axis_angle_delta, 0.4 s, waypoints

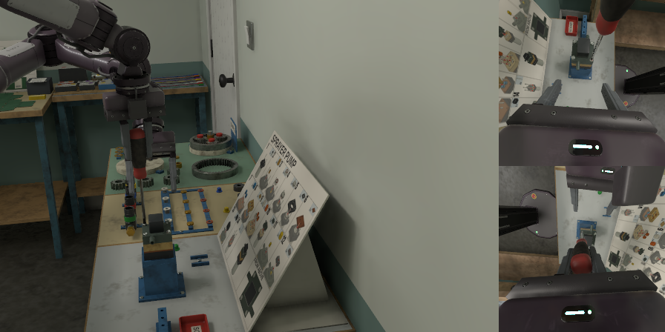R 437 77 297, -1 0 -100, 97 24 -1, 29. L 453 159 188, 3 -57 -82, -100 -6 1, 78. Base. Camera 539 -1042 646, 10 94 -33, 99 -11 -3

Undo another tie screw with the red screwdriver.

right position: 0.0 0.1 0.3; rotation: 0.00 -0.08 1.00 5.6; gripper: 0.0
left position: 0.1 0.0 0.0; rotation: -0.95 0.29 -0.07 0.1
base: 0.0 0.0 0.0
